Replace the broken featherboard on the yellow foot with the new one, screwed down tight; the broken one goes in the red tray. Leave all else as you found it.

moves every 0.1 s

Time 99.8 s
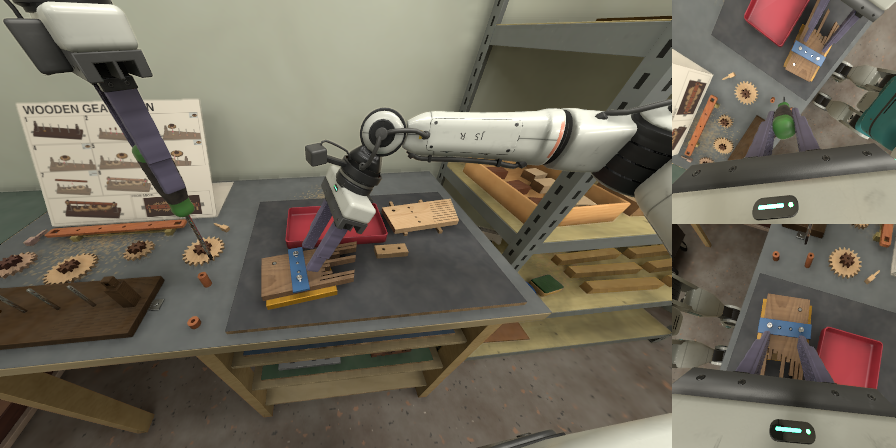C541 R486591323459590489475500597062e586526309 L439543315500600501575500434031e398500256

R489501497507500476540 L459498484e477499474
R490500497506500477540 L471499488e486497480
R491500497505500480540 L483499493
R493500498504500486524 L493499497
R496500499503500492500 L498500499
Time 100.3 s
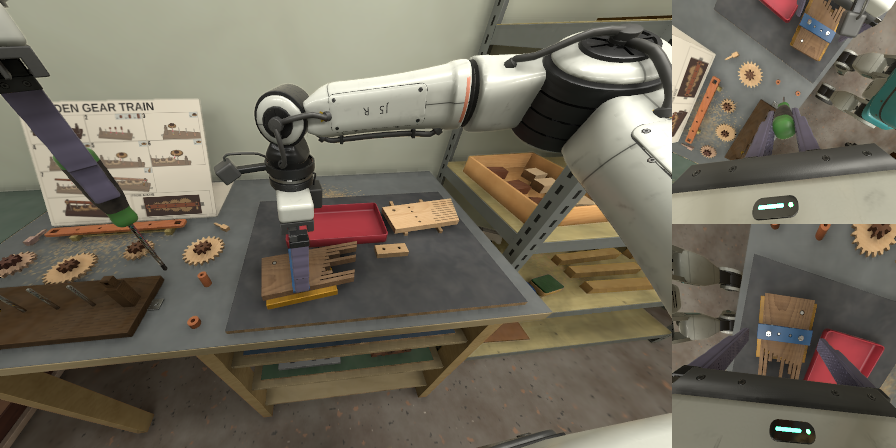C541 R481590322497600499475500597128e557514309 L425543309500600500576500434031e391500247

R498500500501500496500
hold
hold
hold
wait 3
L501499499
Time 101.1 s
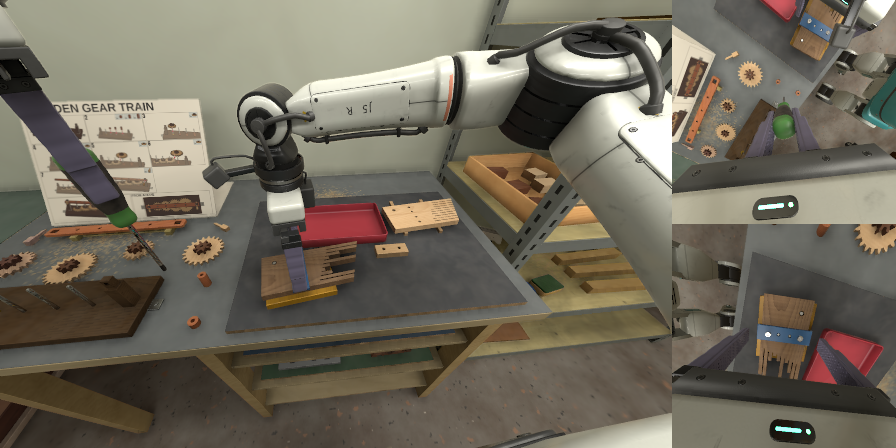C541 R480590322500600500475500597128e553514309 L425543309500600500575500434031e390500247

hold
hold
hold
R500504500
R500509500
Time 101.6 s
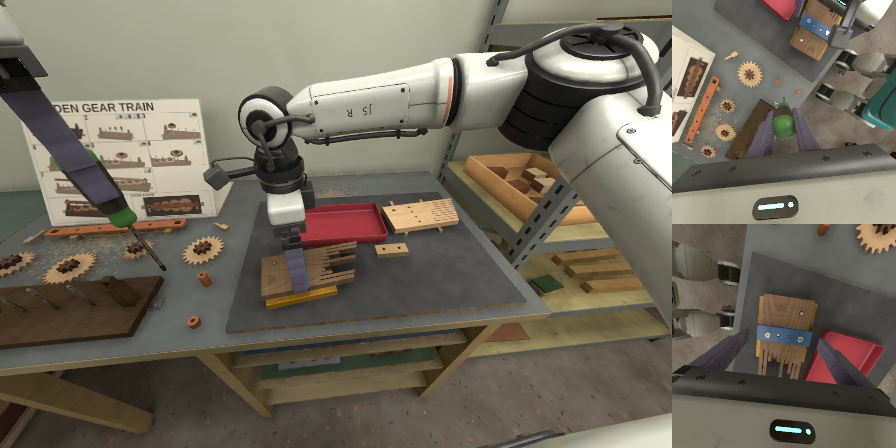C541 R480592322500600500475500597128e553514309 L425542309500600500575500434031e390500247

R500516500
R500519500
R500516500
R500511500
R500505500
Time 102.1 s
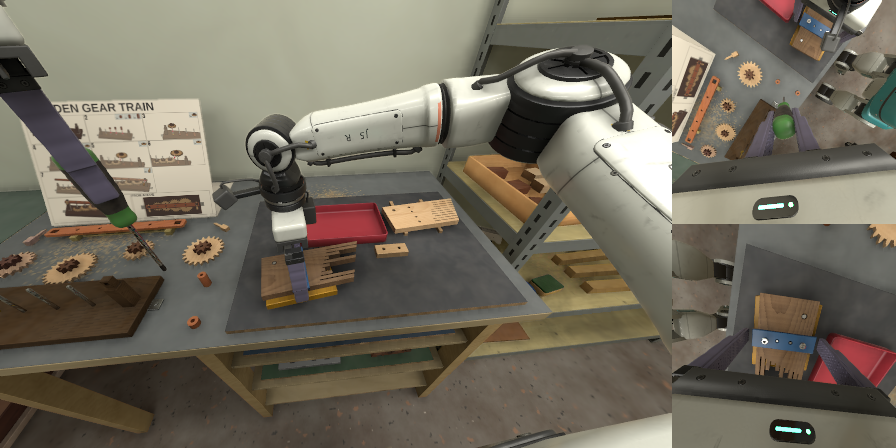C541 R480599322500600500475500597128e553518310 L425543309500600500575500434031e390500247

R500502500
hold
R500500500500500500460
R500500500500500500460
R500500500500500500460 L500500500
hold
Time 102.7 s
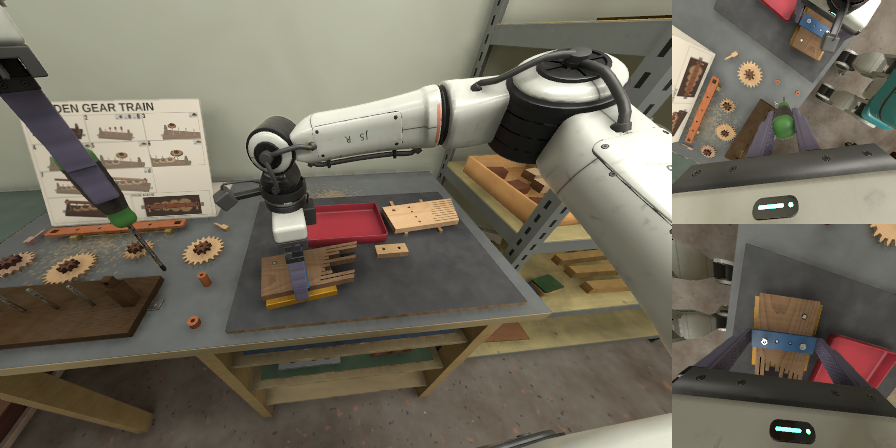C541 R480600322500600500475500597111e553518311 L425543309500600500575500434031e390500247

R500500500500500500460
R500500500500500500490
R500498500500500500490
R500496500500500500490
R500495500
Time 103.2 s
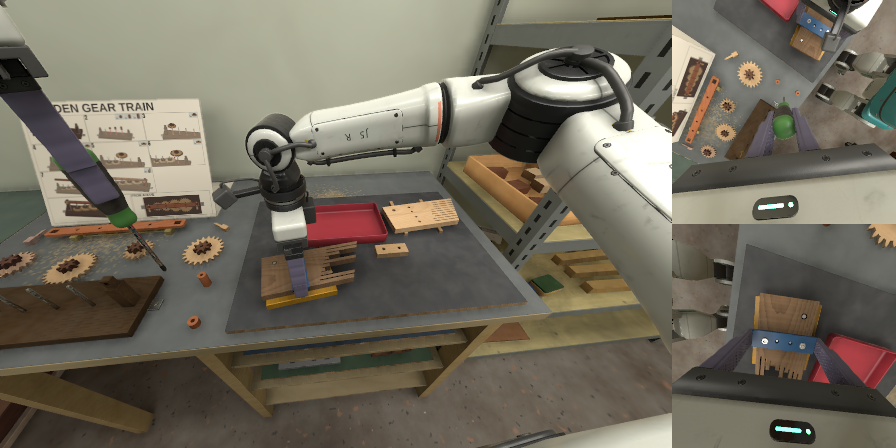C541 R480599322500600500475500597111e553518310 L425543309500600500575500434031e390500247

R500495500
R500496500
hold
hold
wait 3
R500494500
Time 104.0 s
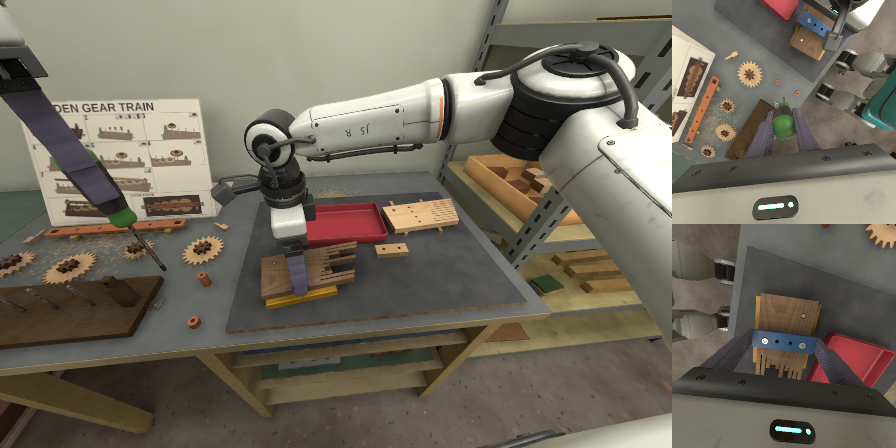C541 R480597322500600500475500597111e553517310 L425543309500600500575500434031e390500247

R502487500
R507479504
R514475510e514487496
R527482518e524491497
R537494524e532499499
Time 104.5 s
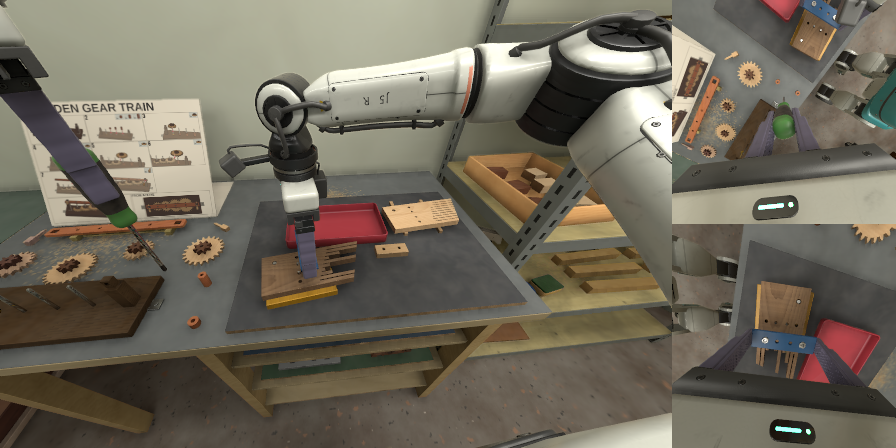C541 R487588327500600500475500597111e560513309 L425543309500600500575500434031e391500247

R542499527500501500500
R542500528
R542501527
R542500527
R541500528
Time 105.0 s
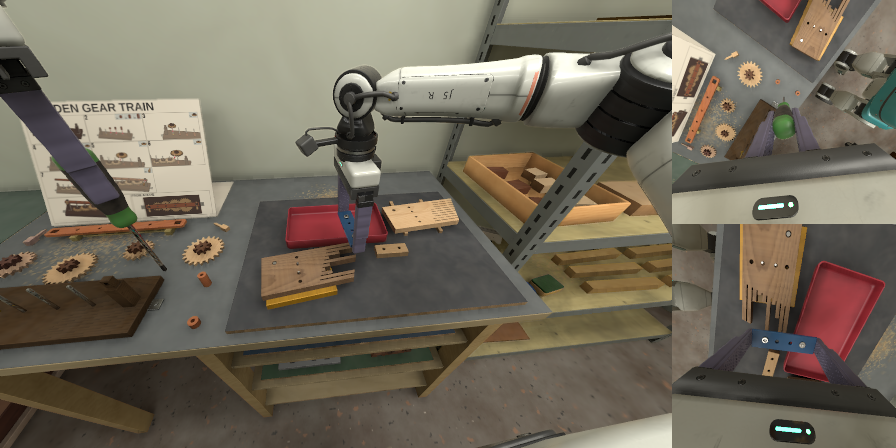C541 R510587342500600500476500597111e577516308 L425543309500600500575500434031e390500247

R541500528500501500500
R542500527e519503495
R542500527500501499500
R541499527
R541500527
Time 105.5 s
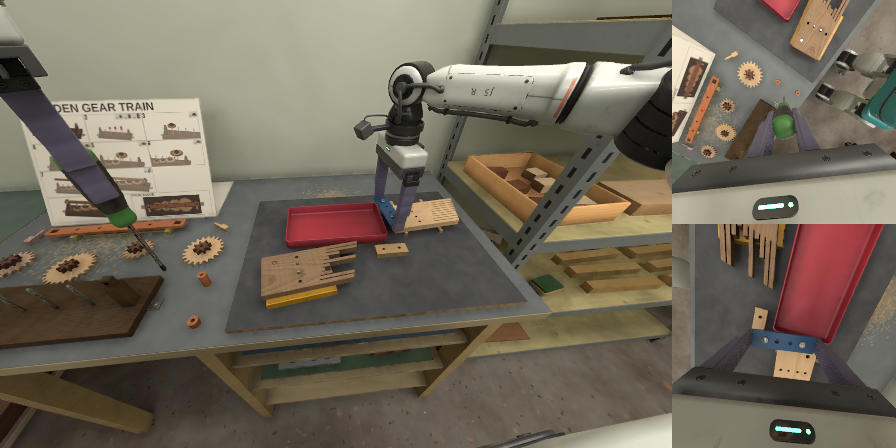C541 R533587357500600499477501597111e588519306 L425542309500600500575500434031e390500247

R542500527501501500500
R540501527
R533506522
R524511516
R513513509
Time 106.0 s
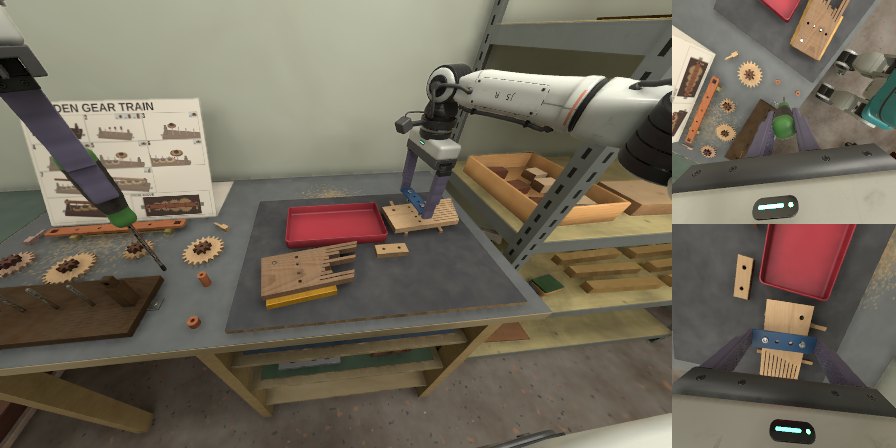C541 R552590370499600500478500598111e591523306 L425542309500600500575500434031e390500247

R504512503
R500507500
hold
hold
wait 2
R500501500
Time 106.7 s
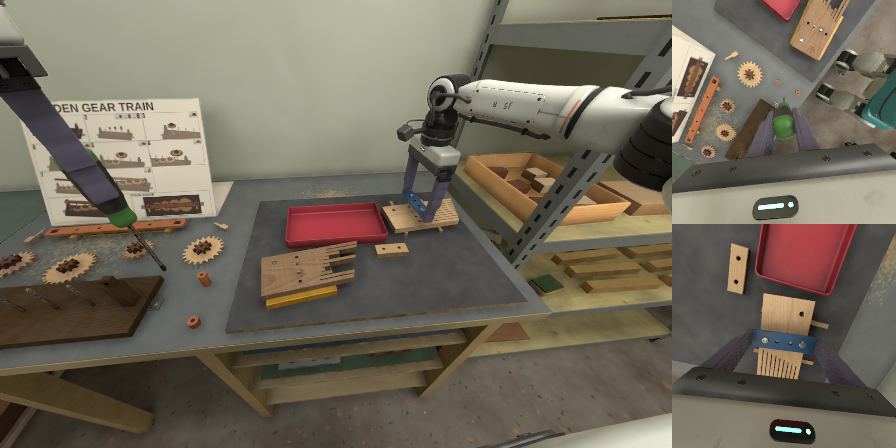C541 R553593371500600500478500598111e591525306 L425542309500600500575500434031e390500247

R500503500
R501503500
R501503500
hold
hold
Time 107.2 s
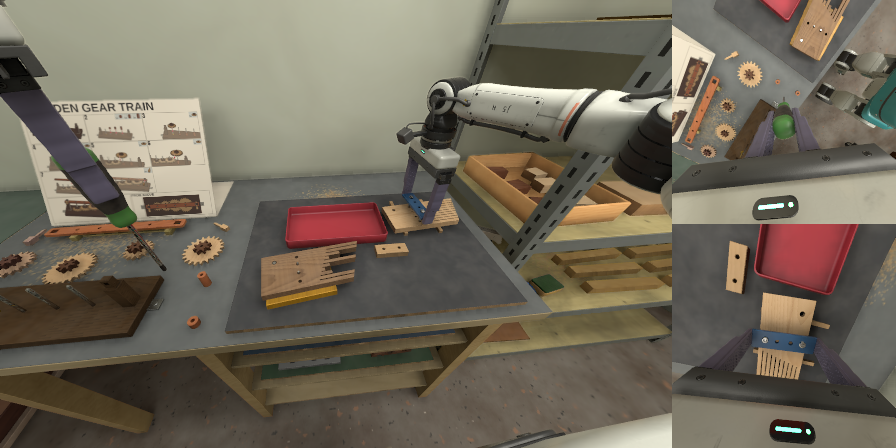C541 R554595371500600500478500598111e592525306 L425542309500600500575500434031e390500247

hold
R500502500500501500500
R500504500
R500505500
R500504500
hold
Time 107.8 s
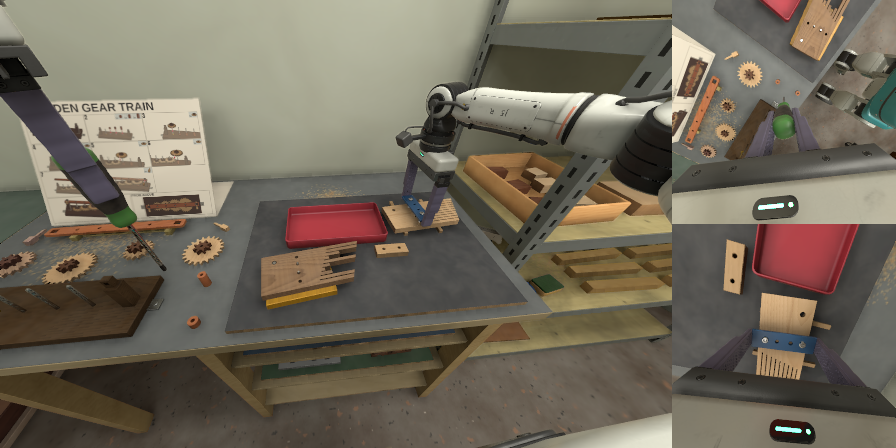C541 R554597371500600500479500598111e592526306 L425542309500600500575500434031e390500247

hold
hold
R500504500
R500507500
R500509500e499500501
R499508500
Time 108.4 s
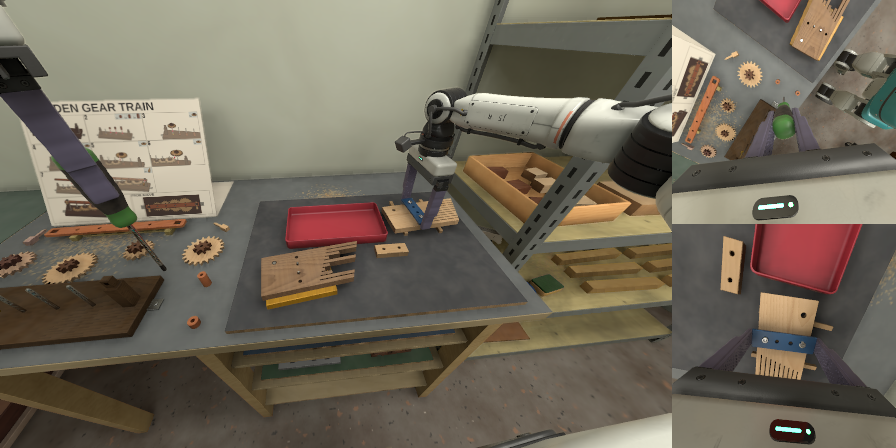C541 R554600371500600500479500598111e592527306 L425543309500600500575500434031e390500247

R499504500500499500500
R500502500
hold
hold
R500500500500500500513
hold
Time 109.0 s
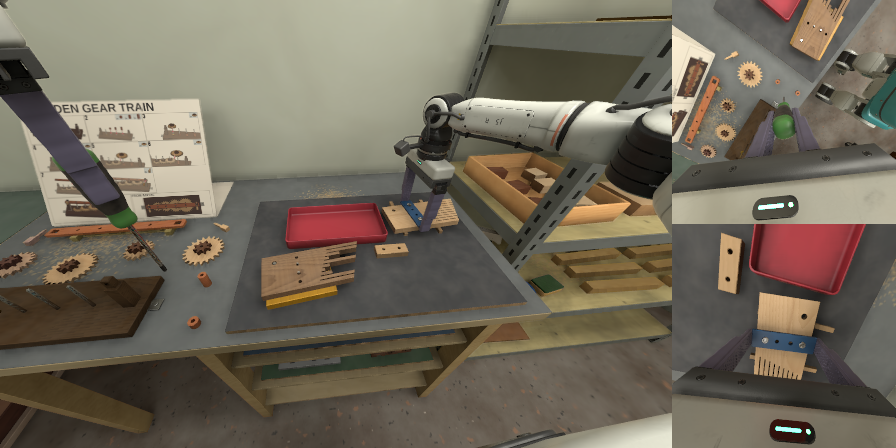C541 R554601371500600500478500598111e591527307 L425543309500600500575500434031e390500247

hold
hold
R500499500
R500494500
R499487499
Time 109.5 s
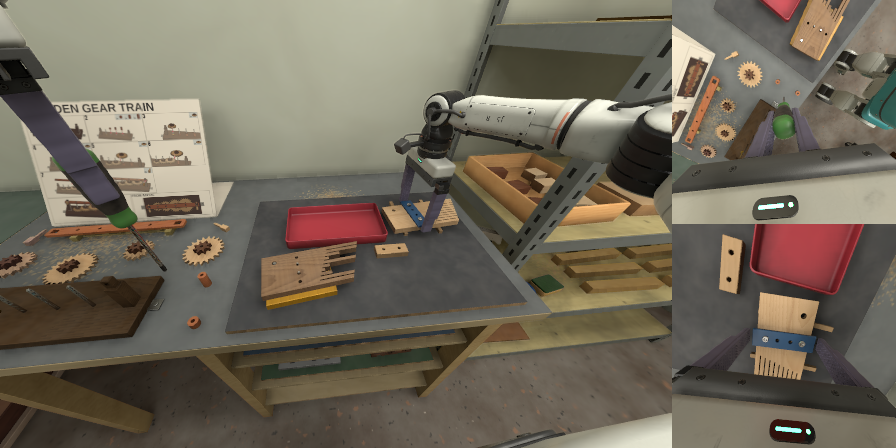C541 R554600371500600500478500598124e591527307 L425543309500600500575500434031e390500247

R494479495
R486474490500500500490
R475482482
R464494475
R459500472500499500500
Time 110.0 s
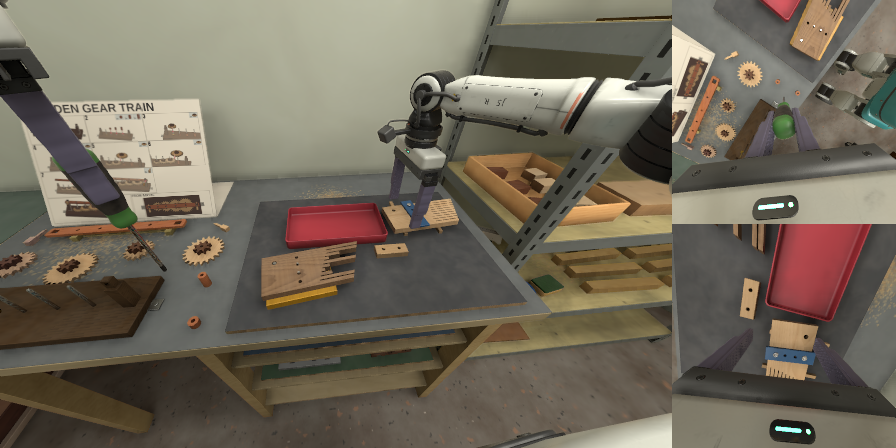C541 R541591362500600500478500598114e591522306 L425543309500600500575500434031e390500247

R458500471
R459500471e488491502
R460500471
R460500471499499500500
R459500471
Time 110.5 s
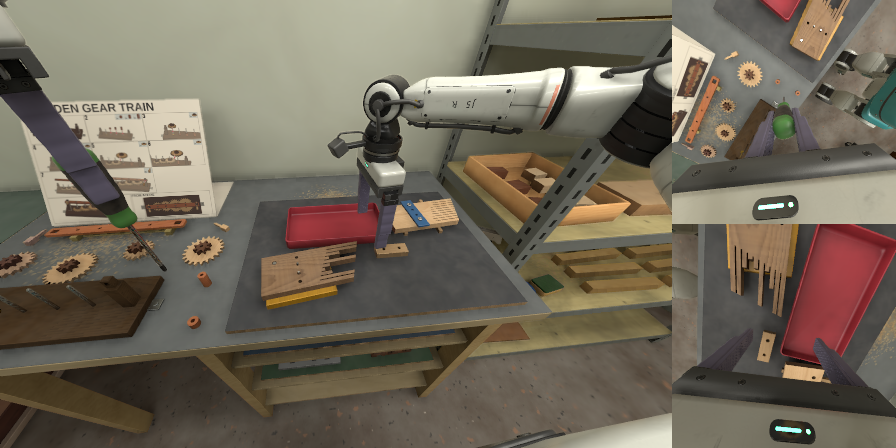C541 R518591346501600500477500597114e583518307 L425543309500600500575500434031e390500247

R459500471
R459500471500499501500
R459500471e473493503
R459500472
R463500474
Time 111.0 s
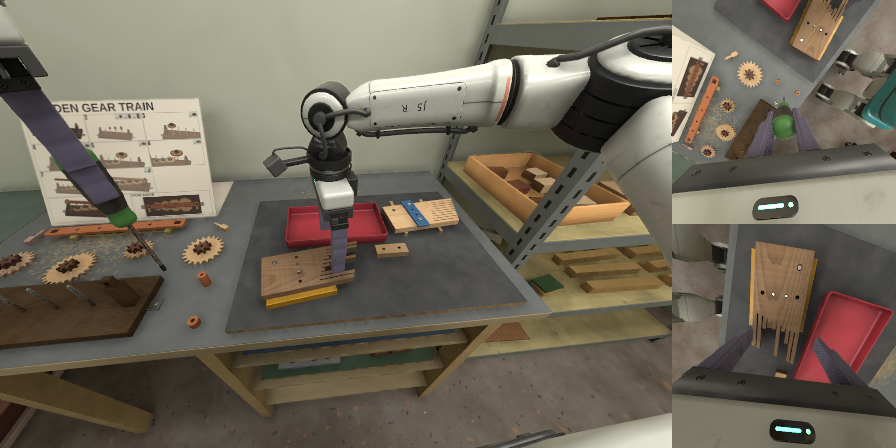C541 R495591329500600500476500597114e569515309 L425542309500600500575500434031e391500247

R469500477500499500500
R480503485
R490507494
R497506499
hold
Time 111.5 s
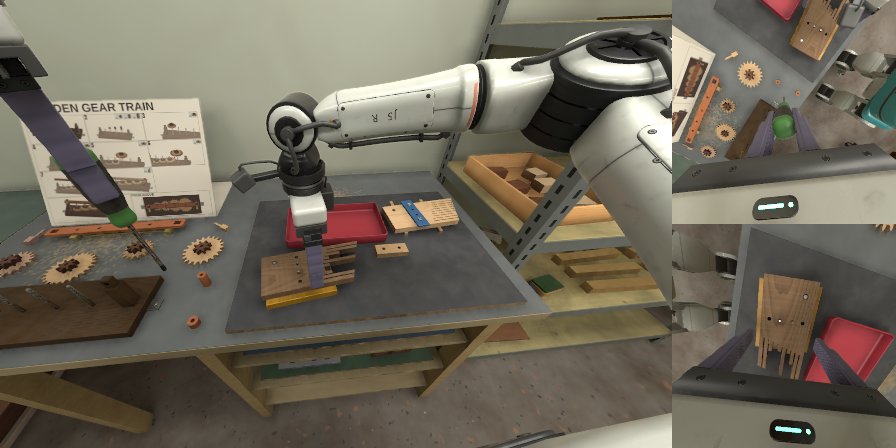C541 R487593324500600500475500597114e560515310 L425542309500600500575500434031e390500247

hold
R500503500
R500507500
R500513500
R500516500
R500513500
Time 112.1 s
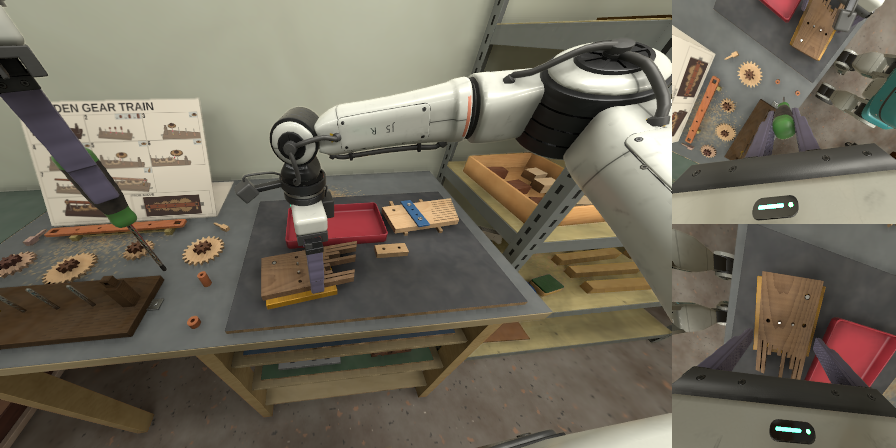C541 R488598324500600500475500597114e560517311 L425542309500600500575500434031e390500247

R500509500
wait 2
R500500500500500500460
R500500500500500500460
R500500500500500500460
hold
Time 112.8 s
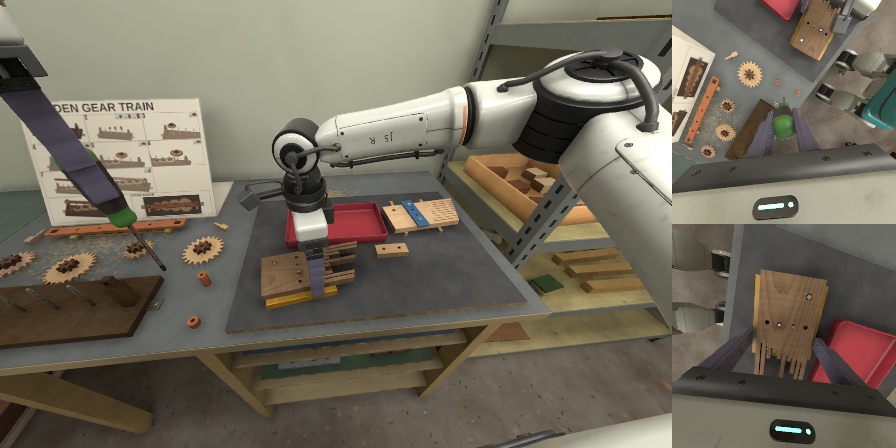C541 R487601324500600500475500597114e560518311 L425542309500600500575500434031e390500247

hold
R500500500500500500460
R500500500500500500490
R500500500500500500490
R500500500500500500490
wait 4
R500495500
R500488500
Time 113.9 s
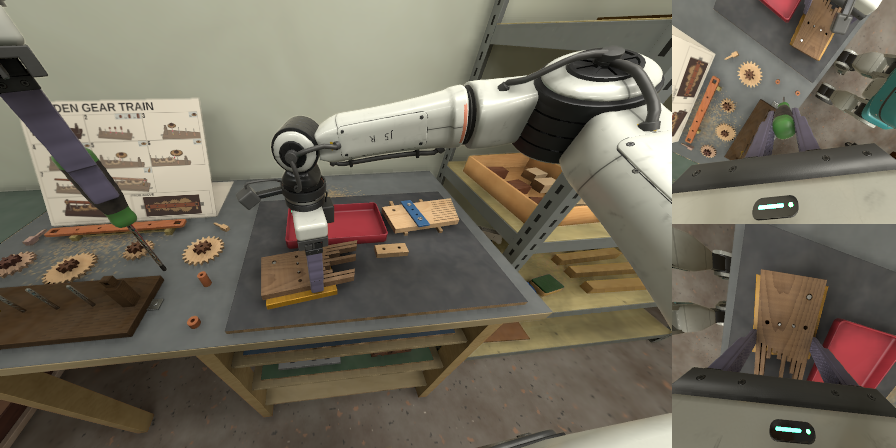C541 R488599324500600500475500597096e560518311 L425543309500600500575500434031e390500247

R501478503
R502472508500501500500
R507479525500503500500e504492497
R511491538500504501500
R513498544500505500500
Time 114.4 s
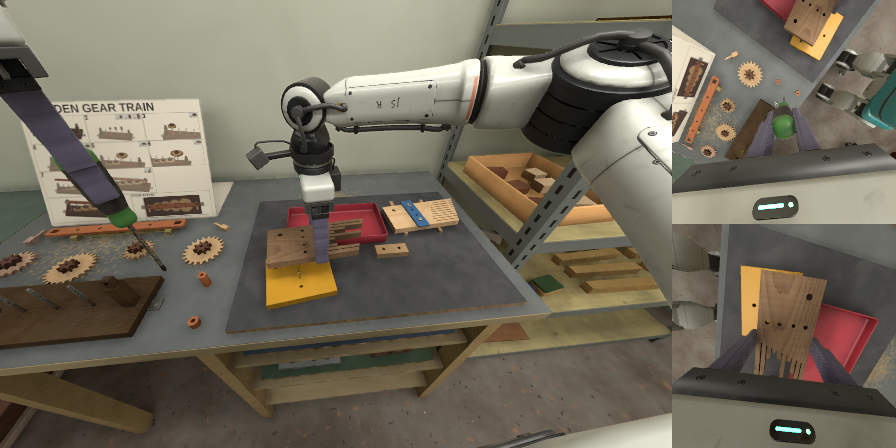C541 R491590336500600499480500598096e561515310 L425543309500600500575500434031e390500247

R513500546500505500500
R512499546501505500500
R512500544501505500500
R511502538501504500500
R508505531501503500500
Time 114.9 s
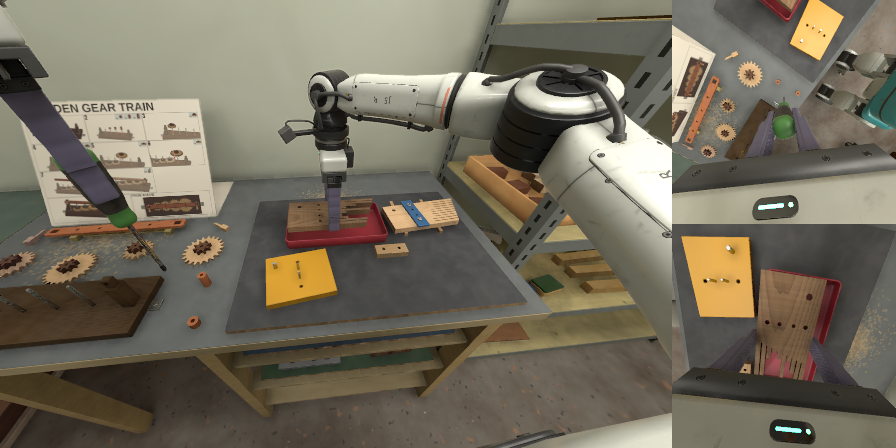C541 R497591360500600499488501599096e556521312 L425543309500600500575500434031e390500247

R505508519
R501509507
R500505501
hold
R500499500
hold
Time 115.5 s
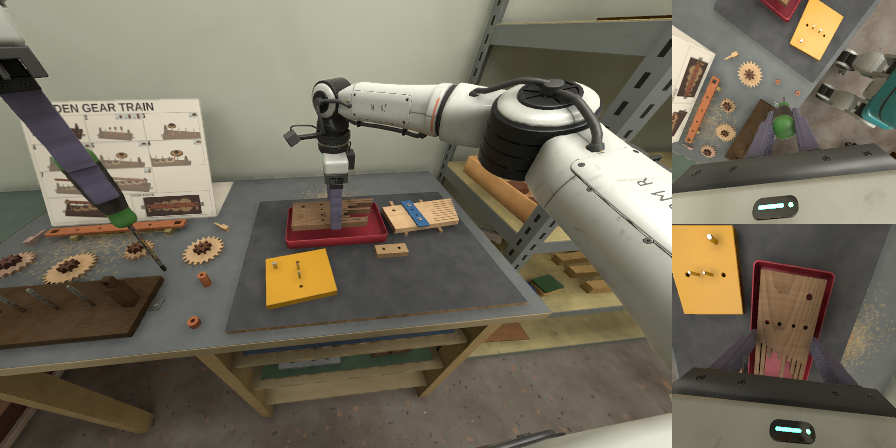C541 R498594363500600500489500599096e554524312 L425543309500600500575500434031e390500247

R500500500
R499506500
R499512501
R500518501
R500521500
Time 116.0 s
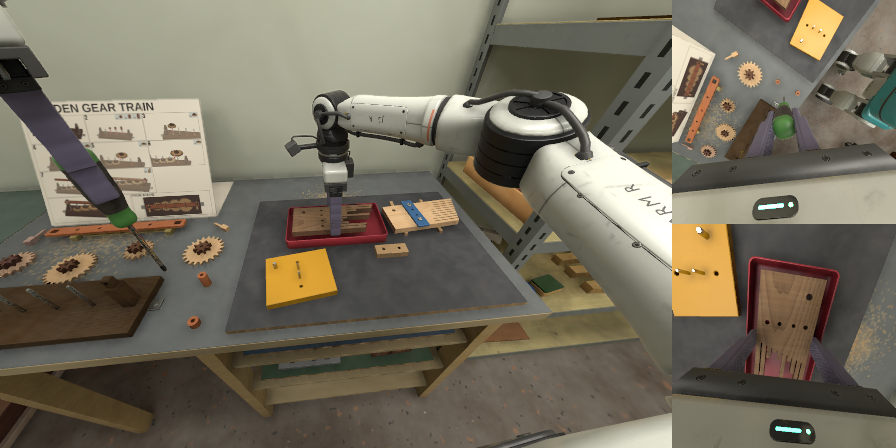C541 R498600363500600500489500599096e553527313 L425543309500600500575500434031e390500247

R500516500
R500509500
R500504500
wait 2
R500502500500500500510
R500502500500500500508
hold
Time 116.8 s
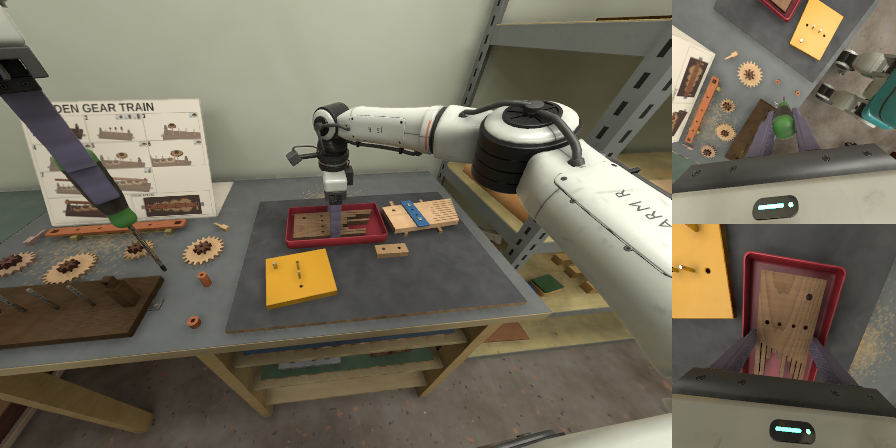C541 R498604363500600500489500599096e553529313 L425543309500600500575500434031e390500247

hold
hold
R500500500
R500498499
R500492500
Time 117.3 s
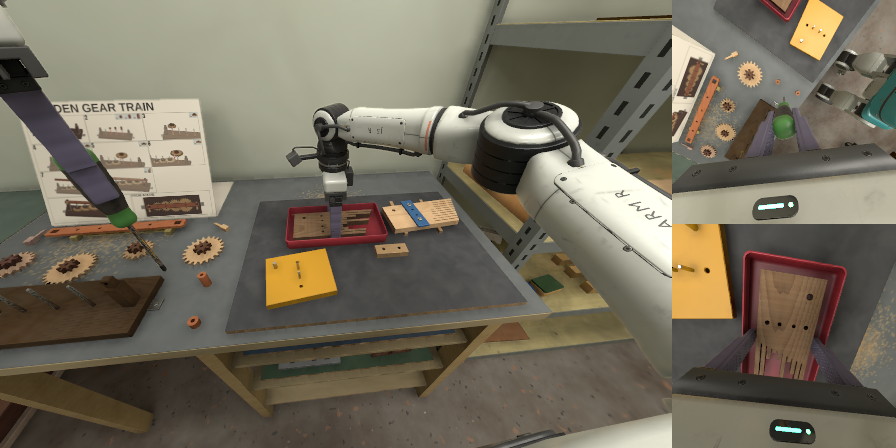C541 R498604363500600500489500599104e554529313 L425543309500600500575500434031e390500247

R501485500
R506474501
R514468502500499500510
R531476505e525485497
R547491507499498500500e536491497
